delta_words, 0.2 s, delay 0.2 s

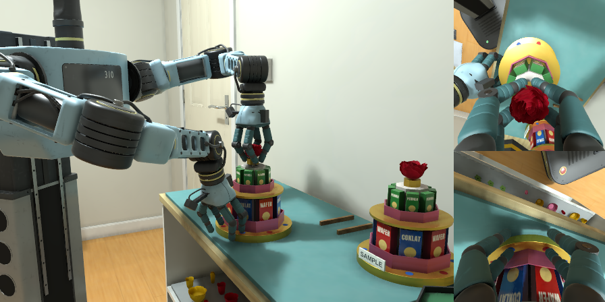R -9 356 914, 20 96 21, -72 -1 70, 54, tips 19 -35 131, 19 35 131, -19 35 131, -19 -34 131. L 63 197 987, 0 100 -1, 73 1 68, 4, tips 19 10 130, 19 -10 129, -19 -11 130, -19 10 129. Base. Camera 398, 0 18 98, 100 2 0

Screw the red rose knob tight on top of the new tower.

R down 5 tipaway 0 open 1t500500500i500500500m500500500r500500500 L down 2 cw 66 close 4t500495498i500508496m500511495r501492497 B500500500
